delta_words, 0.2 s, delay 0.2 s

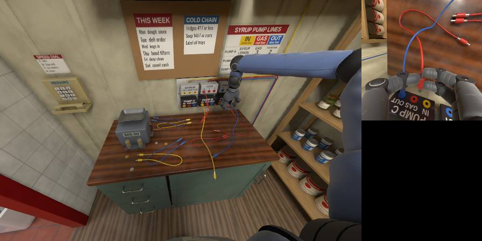R 380 553 790, 16 97 19, -94 21 -26, 4, tips 0 -15 159, 15 11 160, -15 13 160. Base. Camera 1606, 0 65 76, 100 1 0

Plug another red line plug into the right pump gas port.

R right 1 down 21 away 42 tipaway 1 cw 8 tipright 3 close 4t500516489i500486492m500484492 B500500499
